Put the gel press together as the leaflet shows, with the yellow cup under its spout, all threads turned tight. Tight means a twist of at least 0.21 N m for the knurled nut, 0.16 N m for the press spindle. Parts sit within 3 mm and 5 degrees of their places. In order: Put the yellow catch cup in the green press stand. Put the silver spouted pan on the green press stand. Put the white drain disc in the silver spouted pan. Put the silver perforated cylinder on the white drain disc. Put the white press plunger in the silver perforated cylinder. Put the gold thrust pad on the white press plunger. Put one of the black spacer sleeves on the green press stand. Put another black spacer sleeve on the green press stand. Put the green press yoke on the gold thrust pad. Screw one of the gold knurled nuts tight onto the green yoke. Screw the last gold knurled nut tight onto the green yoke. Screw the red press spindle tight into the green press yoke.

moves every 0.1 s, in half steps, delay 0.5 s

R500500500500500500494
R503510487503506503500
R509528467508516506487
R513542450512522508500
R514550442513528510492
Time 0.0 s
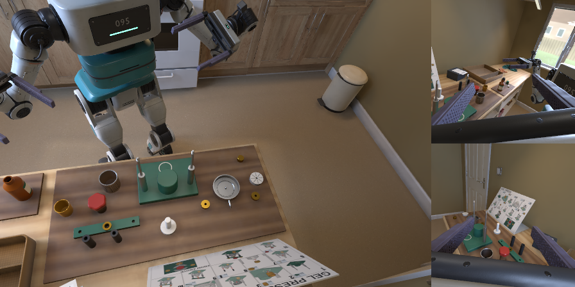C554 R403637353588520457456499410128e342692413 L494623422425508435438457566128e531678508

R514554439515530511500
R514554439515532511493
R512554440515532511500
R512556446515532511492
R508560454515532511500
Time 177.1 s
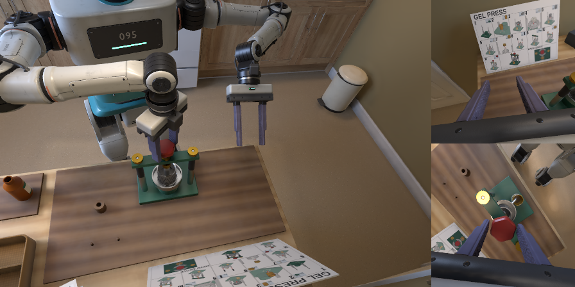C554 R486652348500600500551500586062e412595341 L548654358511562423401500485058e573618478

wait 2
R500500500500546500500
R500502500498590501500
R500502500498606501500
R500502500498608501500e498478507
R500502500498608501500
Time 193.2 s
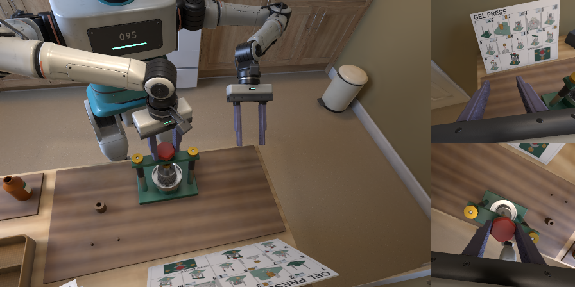C554 R486656348500600500409500459052e412579347 L548653358511563423401500485058e573618477

R498500501498600501510
R500500500500562503500
R500500500500522503500
R500500500500504500500
R500500500500492500500
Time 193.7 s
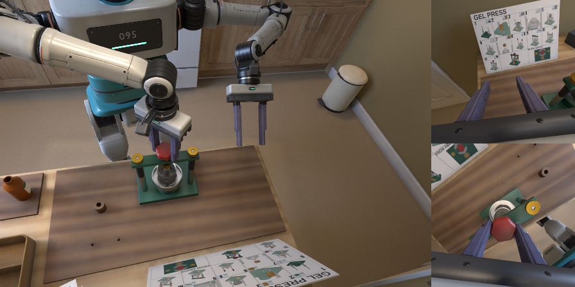C554 R486656348500600500417500556052e413572352 L548653358511562423401500485058e573617477

R500498500500454500500
R500500500500414500500
R499502498500396500500
R500500500502392499500
R500500500502392499500
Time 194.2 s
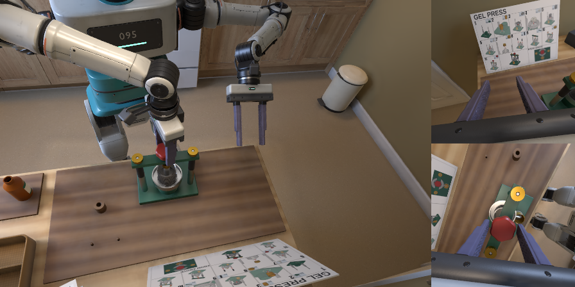C554 R486656348499600500452499588062e414569355 L548653358511563423401500485058e573617477

R500500500500394500500
R502500499501394502500
R502500499501392502500e499520490
R500500500500392500500
R498500501500392500500
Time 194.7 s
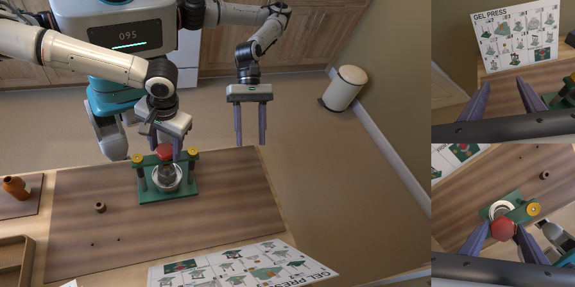C554 R486656348499600500406499533062e413574350 L548653358511562423401500485058e573617477

R500500500502392499500
R500502500503392500500
R500500500501394502500
R500500500500394500500e500514494
R500500500502392499500
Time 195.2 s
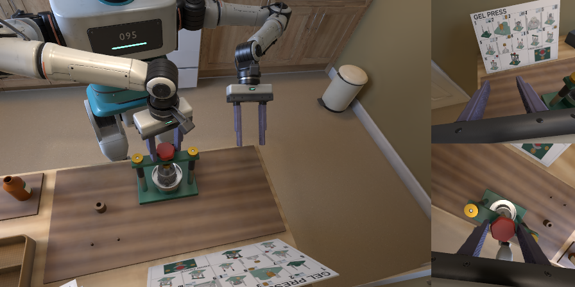C554 R486656348499600500422499438062e412581347 L548654358511563423401500485058e573618477

R500500500500392500500
R500500500500392500500
R500500500501392502500
R500500500501392502500
R500502500501394502500e500508497
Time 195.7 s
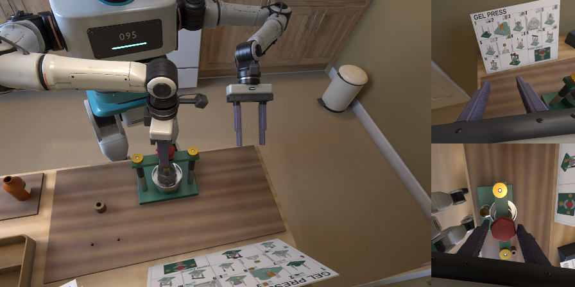C554 R486656348499600500511500401062e412587344 L548653358511563423401500485058e573618477

R500500500503394500500
R500500500502392499500
R500500500500392500500
R500500500500392500500
R501500502500392500500
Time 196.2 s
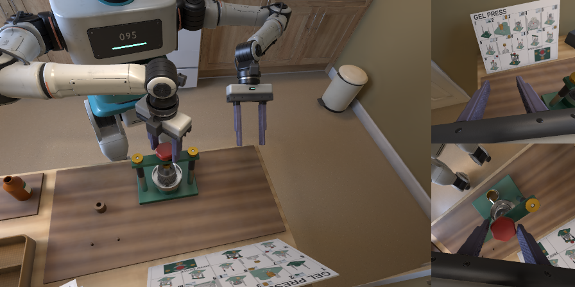C554 R486656348499600500590501457062e412592342 L548653358511562423401500485058e573618477

R500500500501400502500
R500500500501438502500
R500500500500478500500
R500500500
R500500500500500500485
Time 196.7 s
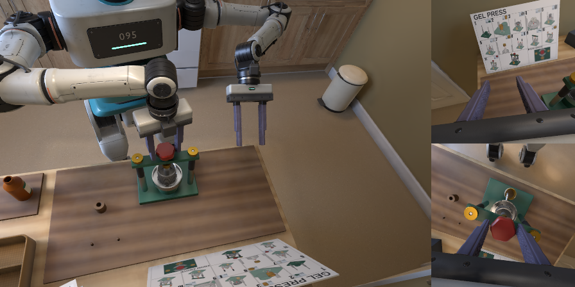C554 R486656348499600500584500554062e412596341 L548653358511562423401500485058e573618477

hold
hold
hold
R500500500
hold
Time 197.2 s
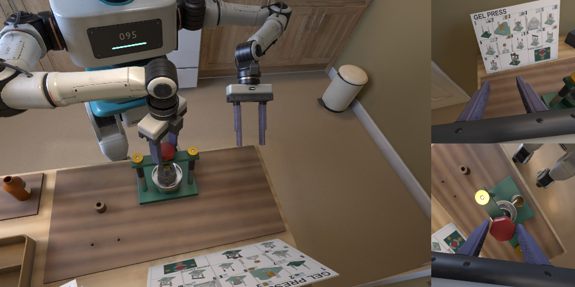C554 R486656348499600500550500587062e412598340 L548653358511562423401500485058e573618477

R500500500500500500494
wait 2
R500500500500546500500
R500500500499590498500e497484503
R500500500497604500500
R500500500498606501500
R500500500498608501500
R500500500498606501500
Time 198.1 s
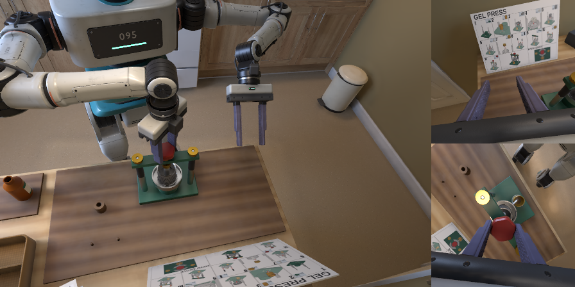C554 R486656348499600500550500587052e413598340 L548653358511562423401500485058e573618477

R500500500498606501500e500482506
R500500500498606501500
R500500500498606501500
R500500500498608501500
R500500500498608501500e499478508
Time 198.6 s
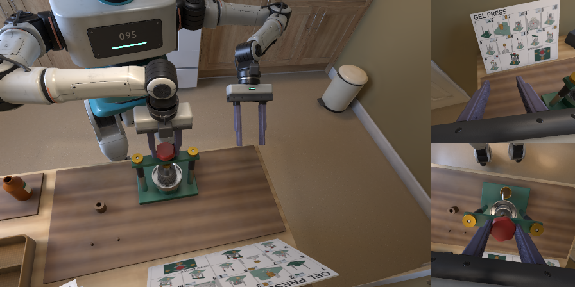C554 R486656348499600500599501512052e412594341 L548653358511562423401500485058e573617477

R500500500498606501500
R498500501498606501500
R498500501497606500500
R498500501497606500500
R498500501498606501500
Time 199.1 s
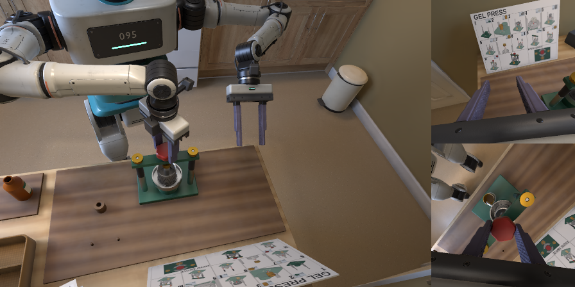C554 R486656348499600500564501423052e412590342 L548653358511562423401500485058e573617477

R498500501498606501500e504474515
R498500501497600503500
R498500501497562503500
R498500501498522501500
hold
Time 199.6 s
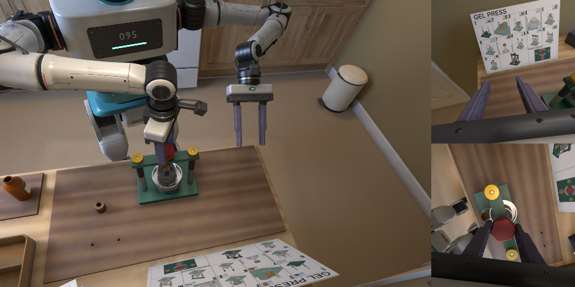C554 R486657348500600501470501405051e411585344 L548654358511563423401500485058e573617477

hold
R498500501500546503500
R498500501498592501500
R498500501498608501500
R498500501500606503500
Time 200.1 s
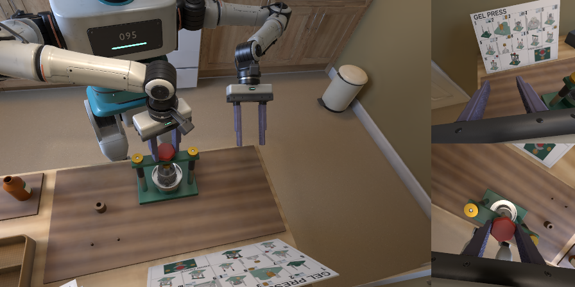C554 R486657348500600500417500445051e411581346 L548653358511563423401500485058e573618477

R498500501500582503500
R499500498500476500494
hold
hold
hold
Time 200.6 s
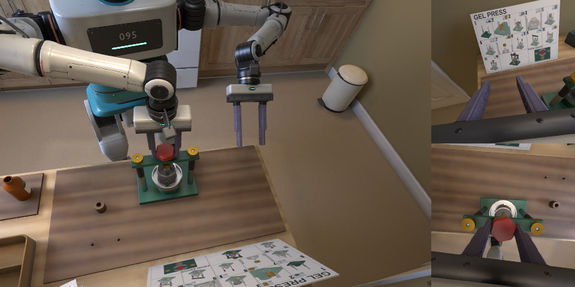C554 R486657348500600500400500495051e412578348 L548653358511563423401500485058e573618477

hold
R499500498500536500504
R499500498500570500500
R499500498500584500500
R499500498498580501512
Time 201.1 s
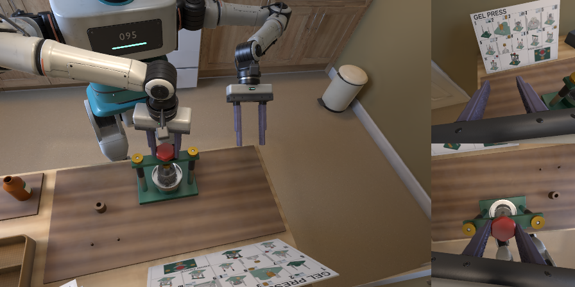C554 R486657348500600500400500502052e412578348 L548653358511562423401500485058e573618477

R499500498498554501500e504480515
hold
hold
hold
hold
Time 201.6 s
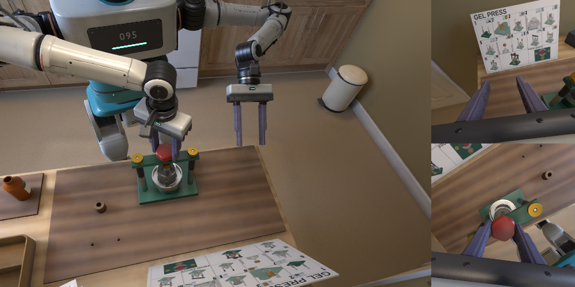C554 R486657348500600501411500546053e412576349 L548653358511562423401500485058e573618477

hold
hold
R494476500
R487454497498496501500
R474450491488472505500
